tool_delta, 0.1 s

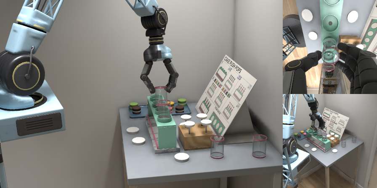R 55 536 1611, 5 98 -21, 99 -3 11, 45, tips 0 -34 176, 30 29 177, 0 34 178, -30 29 177. Base. Camera 761, -1 33 94, 100 4 0

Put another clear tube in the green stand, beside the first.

R502498508498500500485t500505499i500499500m500492498r500499500 B500500500
